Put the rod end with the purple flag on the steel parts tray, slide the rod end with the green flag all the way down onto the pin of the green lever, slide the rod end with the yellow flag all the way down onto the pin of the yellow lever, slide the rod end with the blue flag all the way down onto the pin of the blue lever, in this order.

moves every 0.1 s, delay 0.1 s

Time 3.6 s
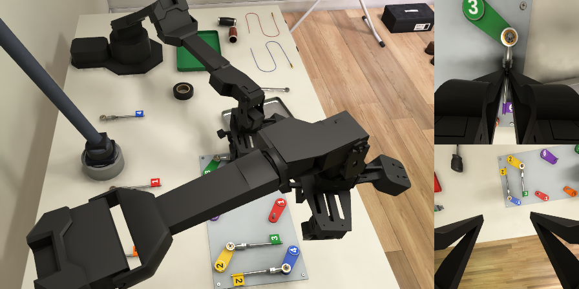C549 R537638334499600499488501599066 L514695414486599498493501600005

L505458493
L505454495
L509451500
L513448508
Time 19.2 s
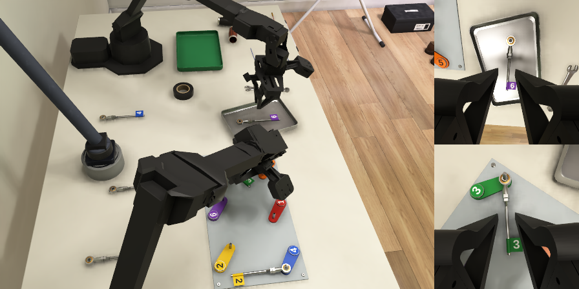C549 R513691402471590532562493578024 L531681448489599496490503599024

R511464478505472480500
R513471473505467477500
R513475470504464475500
R512477470503462475500
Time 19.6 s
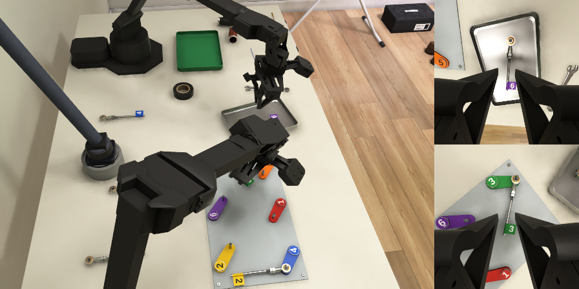C549 R515684395479594527531480593024 L531681448489599496490503599024

R511479470502461476500
R511480471501461477500
R512482471500461478500
R512484472499461478500
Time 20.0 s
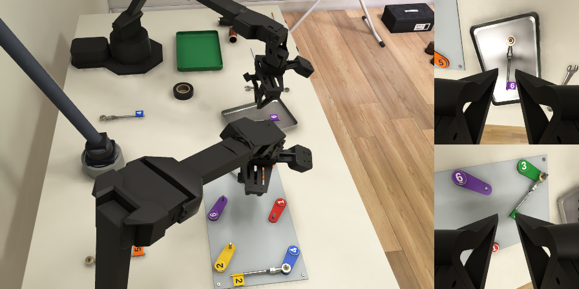C549 R518681385491597521480477595024 L531681448489599496490503599024

R512486472497460479500
R511487472496460480500
R510488472495460481500
R509488471495460481500
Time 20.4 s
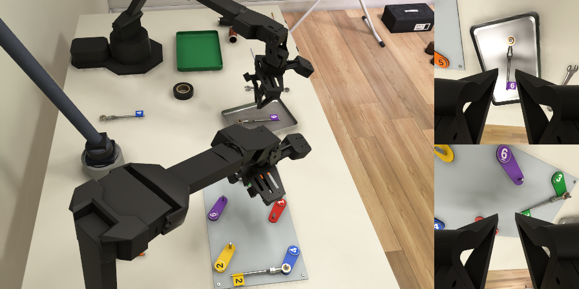C549 R522680376503599516435490575024 L531681448489599496490503599024

R508489472494460482500
R507489473493459482500
R507490474492459483500
R506490474491459484500
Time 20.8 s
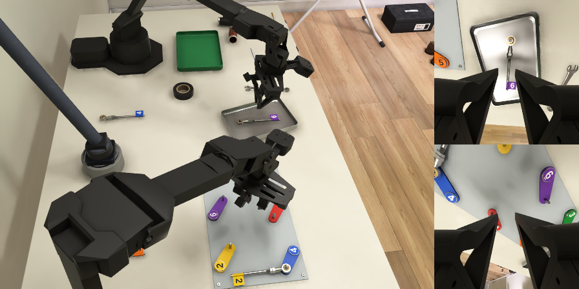C549 R524679367515598512407510536024 L531680448489599496490503599024

R506490474490460485500
R506490475489460485500
R506490476488460485500
R505490477487460485500
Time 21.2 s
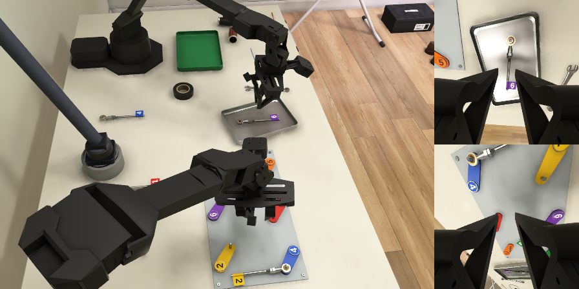C549 R525678359525597508404526487024 L531680448489599496490503599024

R504491477487460486500
R503492478486460487500
R503494479485460487500
R503495480484460487500
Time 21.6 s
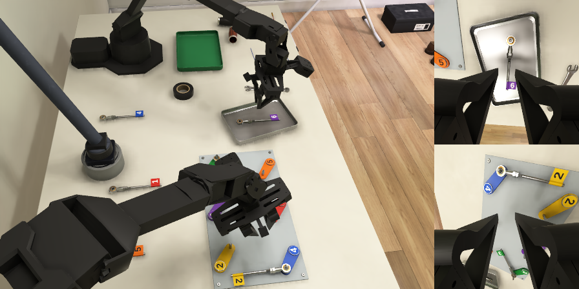C549 R526678351534594507426531441024 L531680448489599496490503599024

R502497481484460488500
R501499481483461488500
R500500482482461488500
R499501483482461488500
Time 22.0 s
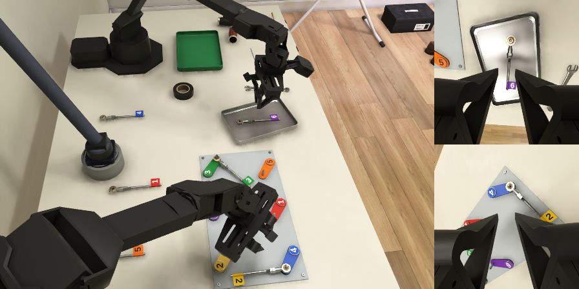C549 R526679345543590506465523409024 L531680448489599496490503599024

R499502485482462489500
R498505486483465490500
R498511490486471492500
R498516493489479494500
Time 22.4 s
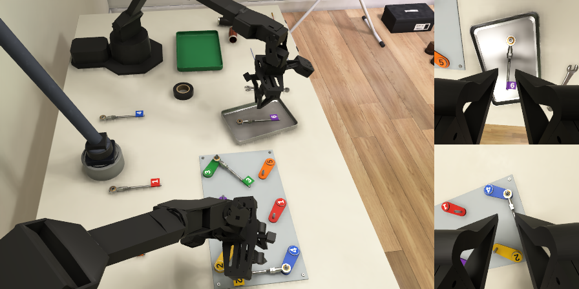C549 R525681340550587507508503400024 L531680448489599496490503599024

R499517497494487497500
R500516499
R500510500
hold
